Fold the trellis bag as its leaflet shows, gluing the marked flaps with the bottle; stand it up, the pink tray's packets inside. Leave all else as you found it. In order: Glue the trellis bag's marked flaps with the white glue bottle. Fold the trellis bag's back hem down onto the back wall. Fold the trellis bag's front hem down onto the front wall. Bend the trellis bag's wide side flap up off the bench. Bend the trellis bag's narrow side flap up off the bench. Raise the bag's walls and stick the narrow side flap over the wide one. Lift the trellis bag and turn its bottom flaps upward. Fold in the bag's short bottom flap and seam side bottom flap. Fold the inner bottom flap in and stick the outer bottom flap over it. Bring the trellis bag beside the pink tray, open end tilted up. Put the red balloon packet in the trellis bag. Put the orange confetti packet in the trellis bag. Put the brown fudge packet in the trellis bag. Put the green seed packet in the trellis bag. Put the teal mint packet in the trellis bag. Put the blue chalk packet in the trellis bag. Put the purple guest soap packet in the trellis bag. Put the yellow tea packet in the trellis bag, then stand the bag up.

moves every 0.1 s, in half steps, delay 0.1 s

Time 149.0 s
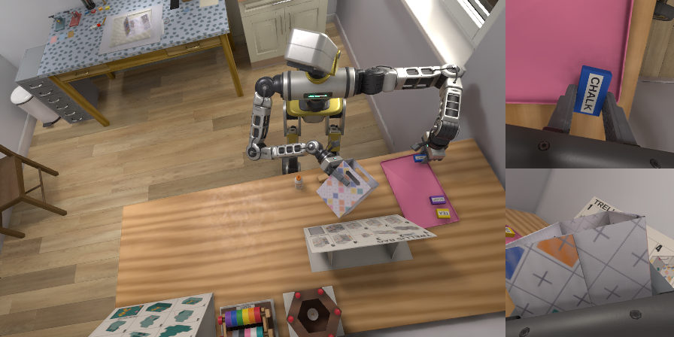C562 R558753355560494420438433459080e460782416 L639783390500600500502500600031e663736457

hold
L496492499498498502500
L472456492495490509500
L447416486492482513500
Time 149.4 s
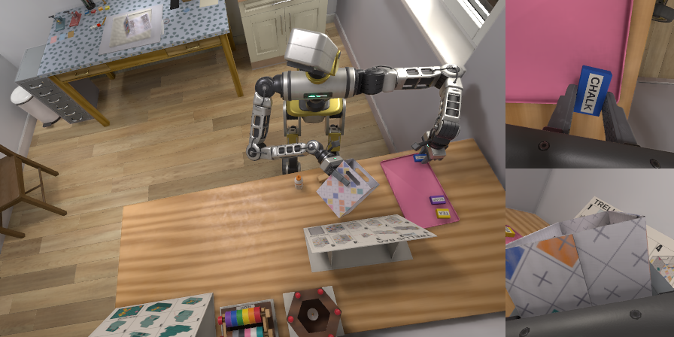C562 R558753355560494420438433459080e460782416 L639782390499600500502500600031e663736457

L432394482493478517500
L430392483493476519500
L426400481491476520500
L420412478491476518500
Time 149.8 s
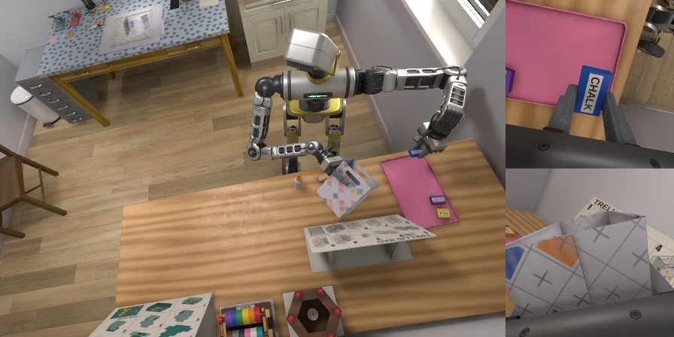C562 R558753355560494420438433459080e460782416 L627762387488599493486505599031e663732451

L409428476493478519500
L399442474495478521500e487450456
L388456471496478523500e483446454
L382466470496478523500
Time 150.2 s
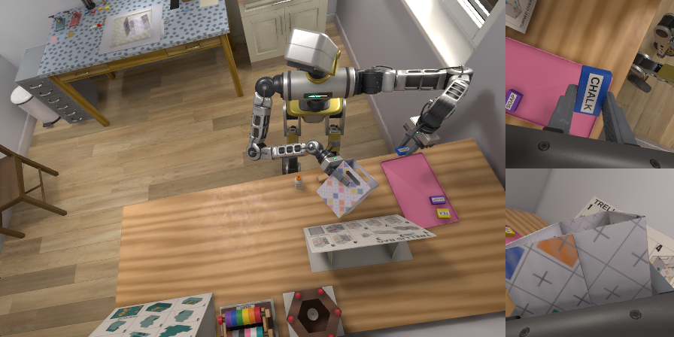C562 R558753355560494420438433459080e460782416 L605745381475596484467507594031e661723442

L378476469496478523500
L375478467496478523500
L377482465496478523500e461450443
L385492466495480521500
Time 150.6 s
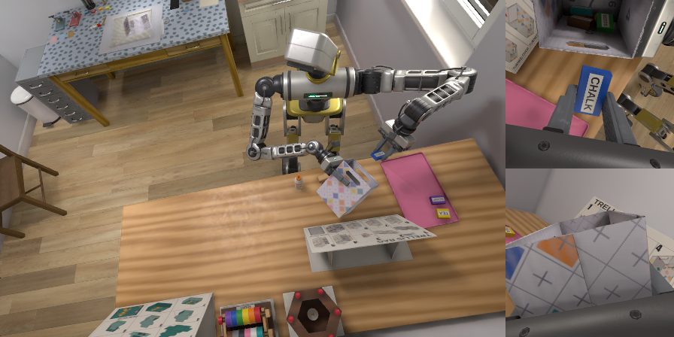C562 R558753355560494420438433459080e460782416 L578739375463590477452503588031e655712430

L409516466496486513500
L434540468
L450554467
L456558468
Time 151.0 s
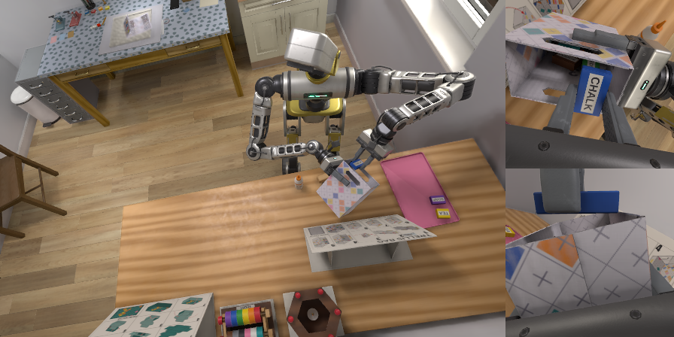C562 R558753355560494420438433459080e460782416 L560744368459587472445500583031e647705419

L461554472
L470544478500500502500e475500472
L484524488
L495508495
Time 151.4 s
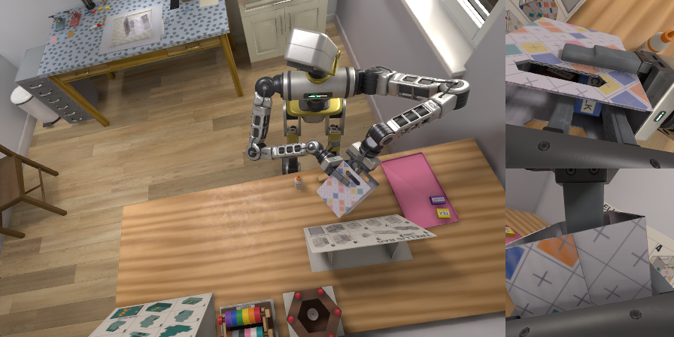C562 R558753355560494420438433459080e460782416 L553754363458587473445500583031e640705411

hold
hold
L500500502500500500511
hold
